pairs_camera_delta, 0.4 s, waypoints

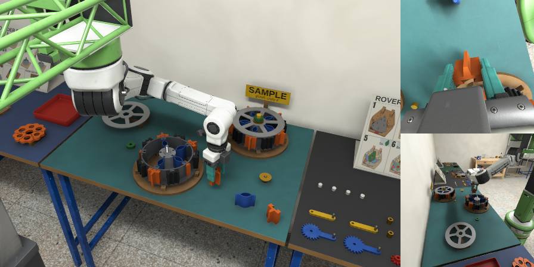R 57 143 1291, 0 80 61, -67 45 -59, 45. Base. Camera 984, 0 -80 -60

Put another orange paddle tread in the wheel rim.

position x=-81 y=-69 z=-6 rotation rx=-0.1 ry=-0.2 rz=+0.2 grip=-12 | base forward=+0 left=+0 turn_left=+0.0
